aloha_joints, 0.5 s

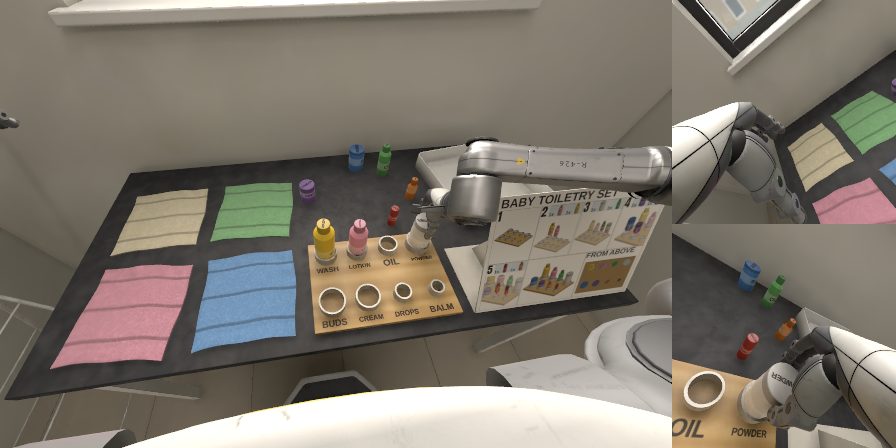R joints 52 78 -62 131 -138 78 -90, 492 -301 115, 0 0 -100, 95 -31 0, 51, tips 13 15 134, 26 82 135, 7 82 135, -11 47 60. L joints 20 86 18 128 85 -94 41, 497 455 427, 0 0 -100, -100 0 0, 104, tips 9 10 133, 25 -112 135, 7 -113 135, -11 -113 131. Torso joints 739. Base. Head -8 52. Camera 128 -9 630, 61 -9 -79, -14 -99 0
[0.350, 1.502, 0.313, 2.225, 1.483, -1.641, 0.723, 1.00, 0.009, 0.010, 0.133, 0.025, -0.112, 0.135, 0.007, -0.113, 0.135, -0.011, -0.113, 0.131, 0.906, 1.370, -1.089, 2.284, -2.408, 1.357, -1.574, 0.49, 0.013, 0.015, 0.134, 0.026, 0.082, 0.135, 0.007, 0.082, 0.135, -0.011, 0.047, 0.060, 0.739, 0.000, 0.000, 0.000, -0.138, 0.908]

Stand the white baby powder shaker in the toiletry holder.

[0.351, 1.503, 0.314, 2.225, 1.484, -1.641, 0.723, 1.00, 0.009, 0.010, 0.133, 0.025, -0.112, 0.135, 0.007, -0.113, 0.135, -0.011, -0.113, 0.131, 0.903, 1.373, -1.089, 2.285, -2.410, 1.353, -1.574, 0.54, 0.013, 0.012, 0.134, 0.026, 0.085, 0.135, 0.007, 0.084, 0.135, -0.011, 0.047, 0.060, 0.739, 0.000, 0.000, 0.000, -0.139, 0.908]
